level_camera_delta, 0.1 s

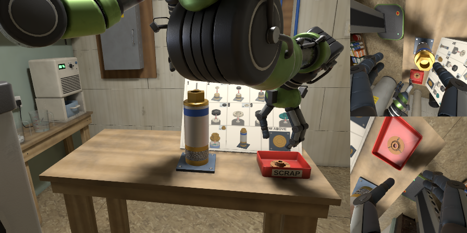R 264 246 582, 0 100 0, 51 0 -86, 59, tips 0 -39 145, 12 38 146, -12 38 146. L 15 59 668, -2 98 -19, 20 19 96, 105, tips 0 61 145, 12 -60 147, -12 -61 147. Base. Camera 1177, -1 29 96, 100 4 0

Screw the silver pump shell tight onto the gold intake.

R500500500500500500501t500500500i500500500m500501500 L496499496499500501501t500501500i500500500m500500500 B500500500
